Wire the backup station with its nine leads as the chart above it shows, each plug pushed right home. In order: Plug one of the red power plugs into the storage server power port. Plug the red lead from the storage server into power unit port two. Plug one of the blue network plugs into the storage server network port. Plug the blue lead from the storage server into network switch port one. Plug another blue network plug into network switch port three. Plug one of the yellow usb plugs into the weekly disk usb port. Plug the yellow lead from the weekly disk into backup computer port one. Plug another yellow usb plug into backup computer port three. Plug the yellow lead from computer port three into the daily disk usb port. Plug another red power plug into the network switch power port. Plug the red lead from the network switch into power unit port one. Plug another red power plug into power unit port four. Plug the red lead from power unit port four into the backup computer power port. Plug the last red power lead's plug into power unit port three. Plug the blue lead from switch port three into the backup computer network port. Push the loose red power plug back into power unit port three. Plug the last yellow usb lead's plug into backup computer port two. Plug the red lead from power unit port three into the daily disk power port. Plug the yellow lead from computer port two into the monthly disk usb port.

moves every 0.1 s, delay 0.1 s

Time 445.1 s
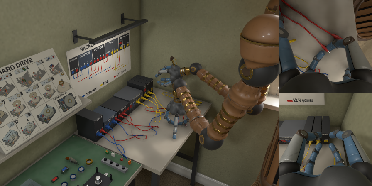C530 R532716681424544547564563544043t500469679i531500679m500532679r468500679e657710576 L554758599501600504598500479013t500517662i646500657m500484662r354500658e578703495

Lt500496501
Lt500498499i499500501m500504498
Lt500495496i494500505m500509493r503500503
Lt500494494i493500506m500512490r508500507
Lt500495496i492500506m500510493r511500509
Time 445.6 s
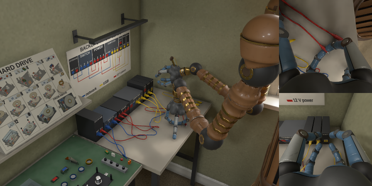C530 R532716681424544547564563544043t500469679i531500679m500532679r468500679e657710576 L554758598501600504598500479005t500513661i644500660m500488661r355500658e578703496

Lt500494496i492500506r510499509
Lr510499508
Li492500506r509499508
Lr512499509
Li492500506m500509494r513499510
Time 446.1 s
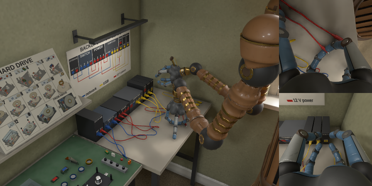C530 R532716681424544547564563544043t500469679i531500679m500532679r468500679e657710576 L554758598501600504598500479004t500513661i641500662m500489661r356501659e578703495

Lt500495497m500508495
Lr513499510
L501503500r513499510
L501500501
L502494502t500496497i492500506m500507495
